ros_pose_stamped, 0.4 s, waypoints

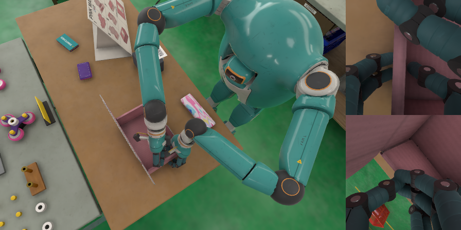R 577 130 888, 23 45 -86, -58 -65 -49, 0, tips 0 -7 144, 12 -3 141, -12 -2 143. L 520 127 827, 37 0 -93, 2 -100 1, 13, tips 0 14 142, 12 -17 145, -12 -17 145. Base. Camera 653 271 1678, -26 -32 -91, -84 54 5
right_pose: {position: {x: 0.5772, y: 0.1303, z: 0.8883}, orientation: {x: -0.907, y: 0.330, z: -0.030, w: 0.259}}
right_gripper: {position: 0.0000}
right_thumb: {thumb_x: 0.0000, thumb_y: -0.0065, thumb_z: 0.1439}
right_index: {index_x: 0.0115, index_y: -0.0032, index_z: 0.1408}
right_middle: {middle_x: -0.0115, middle_y: -0.0018, middle_z: 0.1429}
left_pose: {position: {x: 0.5203, y: 0.1272, z: 0.8270}, orientation: {x: 0.983, y: 0.010, z: 0.186, w: 0.002}}
left_gripper: {position: 0.0132}
left_thumb: {thumb_x: 0.0000, thumb_y: 0.0136, thumb_z: 0.1421}
left_index: {index_x: 0.0115, index_y: -0.0168, index_z: 0.1450}
left_middle: {middle_x: -0.0115, middle_y: -0.0166, middle_z: 0.1448}
base: {forward: 0.0000, left: 0.0000, turn_left: 0.000}

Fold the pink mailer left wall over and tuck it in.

right_pose: {position: {x: 0.5802, y: 0.1262, z: 0.8639}, orientation: {x: -0.908, y: 0.330, z: -0.027, w: 0.256}}
right_thumb: {thumb_x: 0.0000, thumb_y: 0.0089, thumb_z: 0.1370}
right_index: {index_x: 0.0115, index_y: -0.0050, index_z: 0.1416}
right_middle: {middle_x: -0.0115, middle_y: -0.0051, middle_z: 0.1413}
left_pose: {position: {x: 0.5226, y: 0.1281, z: 0.8258}, orientation: {x: 0.983, y: 0.010, z: 0.184, w: 0.003}}
left_gripper: {position: 0.0241}
left_thumb: {thumb_x: 0.0000, thumb_y: 0.0205, thumb_z: 0.1446}
left_index: {index_x: 0.0115, index_y: -0.0203, index_z: 0.1461}
left_middle: {middle_x: -0.0115, middle_y: -0.0205, middle_z: 0.1462}
base: {forward: 0.0001, left: 0.0001, turn_left: 0.000}
